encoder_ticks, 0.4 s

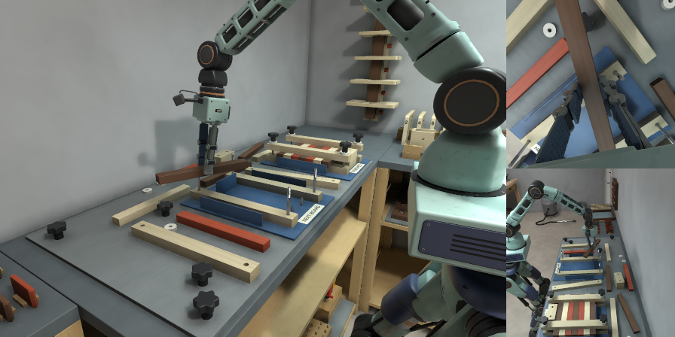R joints 15 40 10 88 1 49 -65, 600 -39 135, 8 12 -99, 84 -54 0, 29. Torso joints 365. Base. Camera 143 646 401, 40 -86 -32, -91 -42 0
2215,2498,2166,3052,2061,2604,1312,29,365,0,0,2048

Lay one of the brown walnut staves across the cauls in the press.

2338,2502,2213,3070,2026,2629,1056,0,365,0,0,2048
